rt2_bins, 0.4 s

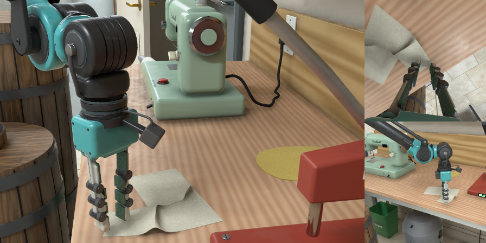R 724 332 33, 0 1 -100, 62 -78 -1, 27. Camera 1287 344 392, -92 16 -36, 17 99 0

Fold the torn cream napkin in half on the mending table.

0 128 129 127 128 128 128 195
